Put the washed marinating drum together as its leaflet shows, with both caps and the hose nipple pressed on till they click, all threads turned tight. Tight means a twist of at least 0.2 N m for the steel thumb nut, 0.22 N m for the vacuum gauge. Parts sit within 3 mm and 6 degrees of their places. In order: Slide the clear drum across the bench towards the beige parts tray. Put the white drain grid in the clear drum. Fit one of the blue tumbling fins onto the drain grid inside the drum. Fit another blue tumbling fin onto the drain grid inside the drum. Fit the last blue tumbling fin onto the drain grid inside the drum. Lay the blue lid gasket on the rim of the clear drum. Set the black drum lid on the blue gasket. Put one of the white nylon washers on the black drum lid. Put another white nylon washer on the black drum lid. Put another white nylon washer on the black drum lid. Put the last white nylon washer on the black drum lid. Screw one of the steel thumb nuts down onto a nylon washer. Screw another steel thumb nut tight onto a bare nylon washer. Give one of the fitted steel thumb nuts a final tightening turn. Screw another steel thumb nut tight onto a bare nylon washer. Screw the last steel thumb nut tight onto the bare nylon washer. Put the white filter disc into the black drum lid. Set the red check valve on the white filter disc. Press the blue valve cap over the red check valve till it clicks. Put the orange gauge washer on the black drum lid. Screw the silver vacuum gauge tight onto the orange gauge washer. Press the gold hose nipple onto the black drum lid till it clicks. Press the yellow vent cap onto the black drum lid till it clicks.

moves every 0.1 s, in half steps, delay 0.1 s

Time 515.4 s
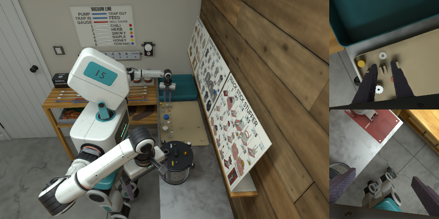C541 R483680345500600500419500441128e421647321 L504775592500600499599500487030e431699577

hold
hold
hold
hold
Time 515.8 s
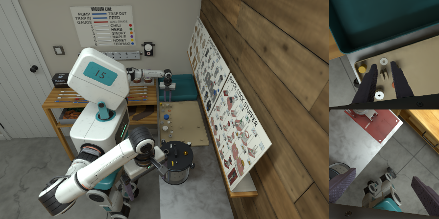C541 R483680345500600500419500441128e421647321 L504776594500600499599500488030e432699577

hold
L500520500
L500540500
L500544500
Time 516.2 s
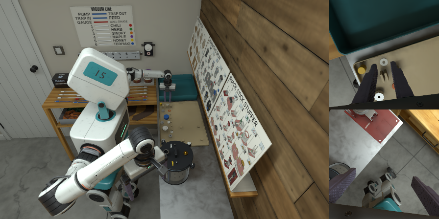C541 R483680345500600500419500441128e421647321 L504779594500600499599500488030e432699577

L500538500502500499500
L500530500
L500520500
L500510500
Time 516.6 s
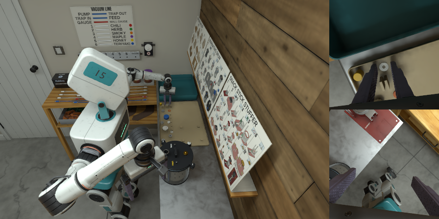C541 R483680345500600500419500441128e421647321 L504787594500600500599500488030e434699577

hold
hold
L500500500500500500470
hold
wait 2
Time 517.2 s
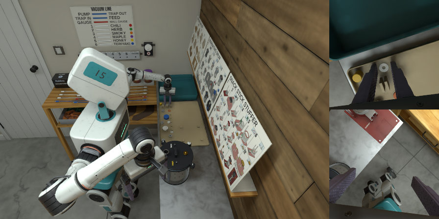C541 R483680345500600500419500441128e421647321 L504787594500600500599500488030e434698577

hold
hold
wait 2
L500470497
L502442489e483504500
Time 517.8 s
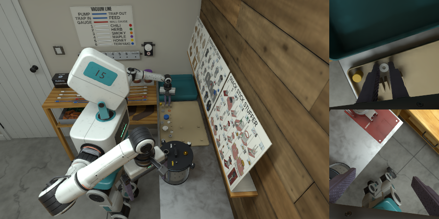C541 R483680345500600500419500441128e421647321 L504787594500600500599500488020e434698577

L506436464e484510499
L511440436e496504501
L515450416e506496501
L515458406e514496500
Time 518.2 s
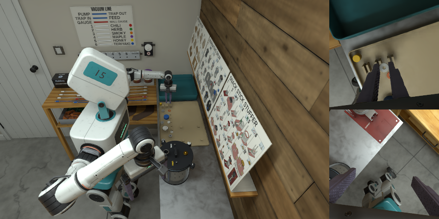C541 R483680345500600500419500441128e421647321 L506773584501600501599499488020e431700577

L518460404
L520460403
L517462402
L517462402
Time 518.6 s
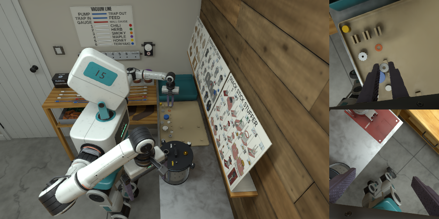C541 R483680345500600500419500441128e421648321 L510764563501600501599500488020e435698577

L517462402
L520462403
L520460403
L517460402
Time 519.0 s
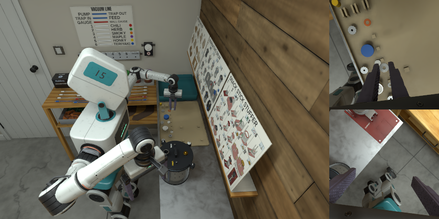C541 R483680345500600500419500441128e421647321 L514755541500600501599500488020e445696575

L517460402e563470475
L518460404
L518460404
L517462402
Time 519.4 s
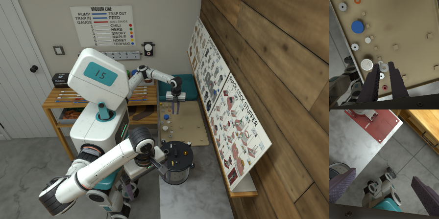C541 R483680345500600500419500441128e421648321 L518746520500600501599500488020e460690570

L517462402
L518462404
L518462404
L519462401
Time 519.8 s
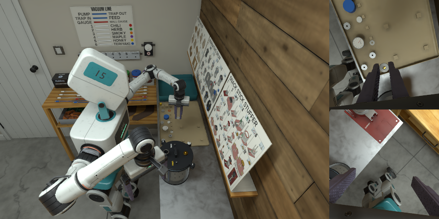C541 R483680345500600500419500441128e421648321 L522738498500600501599500488020e476683559

L519464401e555464429
L519468401e549464427
L519472401
L519476399
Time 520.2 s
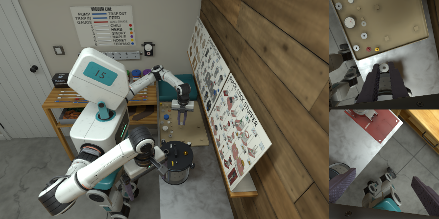C541 R483680345500600500419500441128e421647321 L526730476500600501599500488020e489675543

L518480397
L518484397
L520488396
L520492396
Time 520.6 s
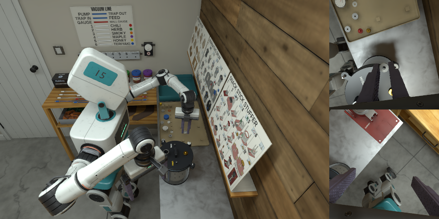C541 R483680345500600500419500441128e421647321 L530726453500600501599501488020e497671522

L520496396
L521500397
L521500397
L520502400
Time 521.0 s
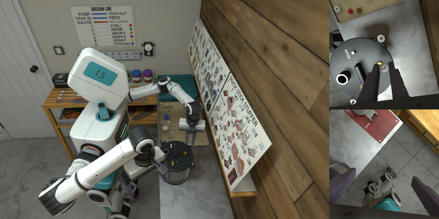C541 R483680345500600500419500441128e421647321 L534725430499600501599501488020e501670499

L517514412
L516528432
L511534463
L505534489
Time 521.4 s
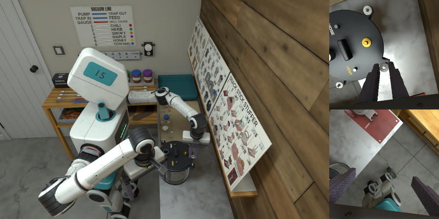C541 R483680345500600500419500441128e421647321 L537729412499600501599501488020e498673476

L503520500
L502506503
hold
hold
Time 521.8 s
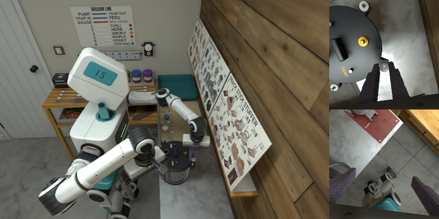C541 R483680345500600500419500441128e421647321 L537732412500600500599500488020e499675476

L499512496
L499524491
L499526491
L499520496
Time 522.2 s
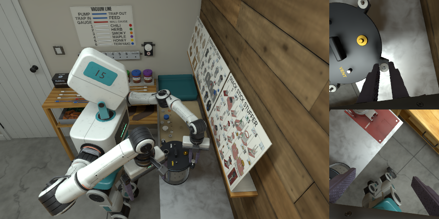C541 R483680345500600500419500441128e421647321 L537736411500600500599500488020e499677475

L499510498
L500502500
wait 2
L500500500
L500502500
L502504499
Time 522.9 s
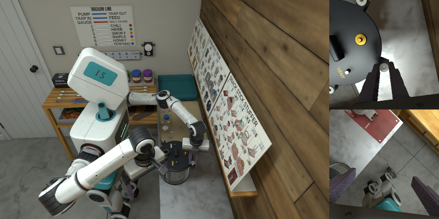C541 R483680345500600500419500441128e421647321 L537738410500600500599500488020e499678475

L502508499
L500510500
L500510500
L500510500
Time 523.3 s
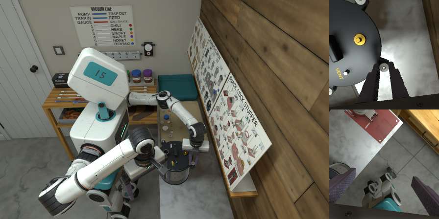C541 R483680345500600500419500441128e421647321 L537739410500600500599500488020e499679475

L500510500
L500510500
L500510500
L500508500
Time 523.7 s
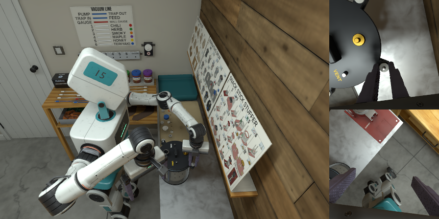C541 R483680345500600500419500441128e421647321 L537742410500600500599500488020e500680475

hold
hold
L500504500500500500510
hold
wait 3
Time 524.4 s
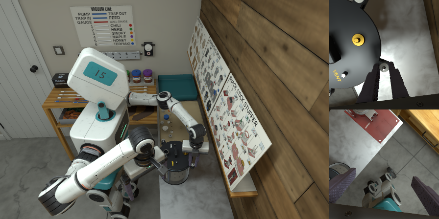C541 R483680345500600500419500441128e421647321 L537742410500600500599500488026e500680475

hold
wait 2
L498474501
L498442501
L497422510500498500500
